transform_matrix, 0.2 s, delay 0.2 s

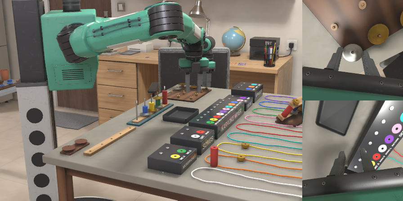R 506 -176 151, 0 0 -100, 100 0 0, 34. L 686 336 43, 0 0 -100, -18 98 0, 45. Base. Camera 156 -1776 569, 11 96 -27, 99 -12 -2
right matrix: -0.004 1.000 -0.002 0.506 1.000 0.004 0.002 -0.176 0.002 -0.002 -1.000 0.151; gripper: 0.034
left matrix: -0.984 -0.179 -0.002 0.686 -0.179 0.984 0.001 0.336 0.001 0.001 -1.000 0.043; gripper: 0.045
base: 0.000 0.000 0.000

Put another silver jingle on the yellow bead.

right matrix: -0.004 1.000 -0.001 0.505 1.000 0.004 0.003 -0.176 0.003 -0.001 -1.000 0.151
left matrix: -0.979 -0.203 -0.005 0.640 -0.203 0.979 0.003 0.288 0.004 0.004 -1.000 0.083; gripper: 0.035
